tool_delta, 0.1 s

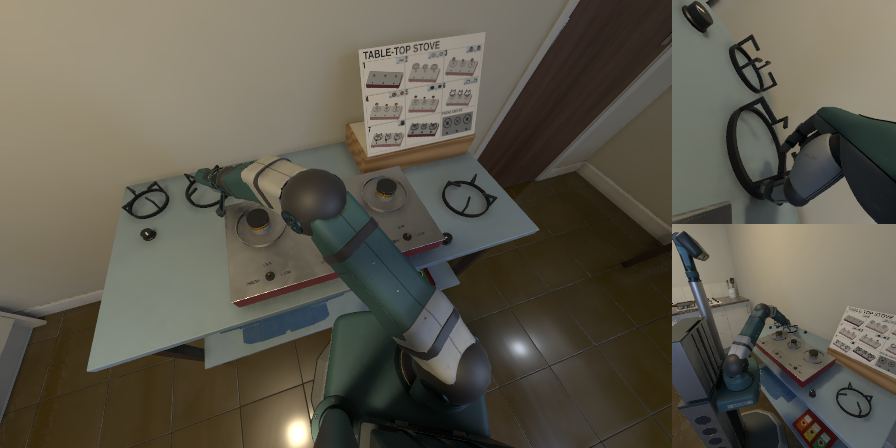R -398 609 543, -14 89 44, -88 -31 35, 26, tips 15 18 124, 15 75 125, 6 43 72. Base. Camera 658, 0 84 54, 100 0 0

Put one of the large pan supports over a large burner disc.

R492507480500500500485t501514498i501485497m500500497 B500500500
